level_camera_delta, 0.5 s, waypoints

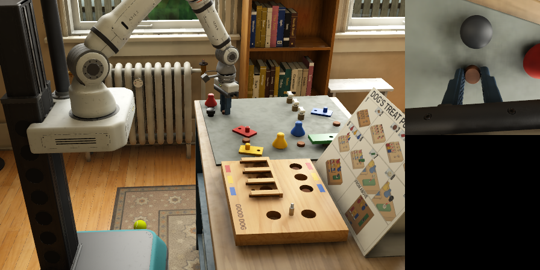R 90 727 1658, -1 100 0, -46 0 89, 23. Base. Camera 751, 0 45 89, 100 0 0

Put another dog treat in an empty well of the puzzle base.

R514461422500538500499 B500500500
